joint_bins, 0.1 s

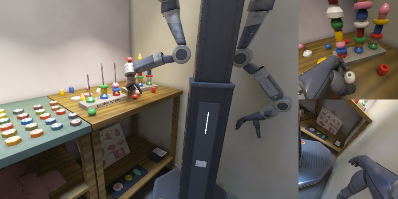R joints -7 7 126 46 3 -78 -168, 103 -289 706, 0 0 -100, 65 76 0, 96, tips 15 -12 123, 21 106 124, 4 106 125, -13 107 122, -28 104 102. L joints 72 -14 14 82 56 -65 -51, 237 407 872, 39 -36 -85, -68 -73 0, 34, tips 15 -13 124, 15 -80 125, 7 -44 74, -10 -41 66, -22 -39 60. Torso joints 799. Base. Camera -792 128 1172, 93 18 -32, 19 -98 1

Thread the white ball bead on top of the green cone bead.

128 128 128 128 128 128 128 255 128 128 128 128 128 128 128 128 128 128 128 128 128 128 128 128 129 128 127 128 129 127 53 128 126 128 128 131 128 128 128 128 128 128 128 128 128 128 128 128 128 128
